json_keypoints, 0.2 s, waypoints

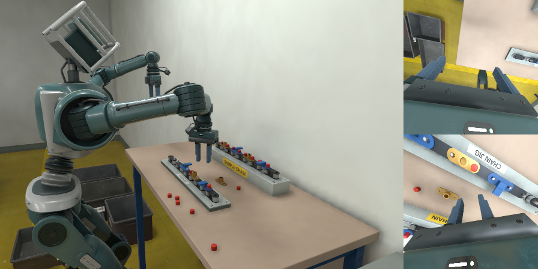R 474 -131 936, 0 0 -100, -64 77 0, 34. L 421 365 1129, 0 0 -100, 0 -100 0, 110. Base. Camera 2 -1126 1316, 41 88 -25, 91 -42 0
{"right": {"points": [474.5, -130.4, 1055.5, 491.8, -151.3, 935.6, 457.2, -110.1, 935.5]}, "left": {"points": [421.2, 364.8, 1249.3, 421.3, 299.6, 1129.4, 421.1, 429.6, 1129.2]}, "base": [0.0, 0.0, 0.000]}

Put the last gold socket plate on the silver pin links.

{"right": {"points": [495.4, -156.3, 1055.2, 518.1, -171.1, 935.3, 473.0, -141.8, 935.2]}, "left": {"points": [421.2, 364.8, 1249.6, 421.3, 299.6, 1129.7, 421.1, 429.6, 1129.5]}, "base": [0.1, -0.2, 0.000]}
